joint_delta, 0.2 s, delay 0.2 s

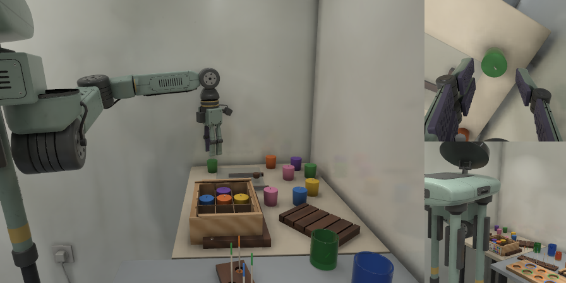R joints -78 101 86 93 79 93 -20, 688 273 88, 0 0 -100, -7 100 0, 51. Torso joints 618. Base. Camera 301 -653 386, 37 89 -26, 92 -40 -4

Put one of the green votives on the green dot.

R499480522511521478494500 B500500500
